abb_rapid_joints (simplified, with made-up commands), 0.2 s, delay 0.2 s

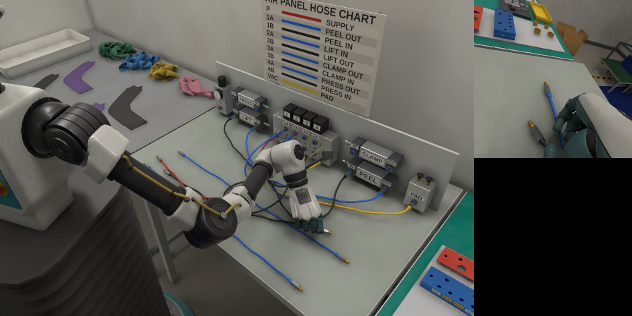R joints 3 47 82 16 -110 145, 286 -630 25, 10 -18 -98, -87 -49 0, 9, tips 18 30 107, 18 64 108, 7 44 74, -10 40 66, -21 39 60. Torso joints 359. Base. Camera -425 -723 854, 71 32 -63, 35 -93 -7
MoveAbsJ [3.2,46.8,82.3,15.9,-110.4,144.7], v10, fine, tool0;
g_MoveTo 9.5;
Set_thumb [17.6,29.7,106.6];
Set_index [17.7,64.4,107.6];
Set_middle [6.5,43.9,73.9];
Set_ring [-10.0,40.3,66.1];
Set_little [-21.4,38.7,59.9];
Set_torso [358.6];
Set_base [0.0,0.0,0.0];

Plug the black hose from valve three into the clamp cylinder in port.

MoveAbsJ [6.9,44.9,77.6,14.5,-111.6,146.3], v100, fine, tool0;
g_MoveTo 2.1;
Set_thumb [18.1,33.7,105.1];
Set_index [18.2,60.9,106.1];
Set_middle [6.5,43.9,73.2];
Set_ring [-10.0,40.4,65.4];
Set_little [-21.3,39.2,59.0];
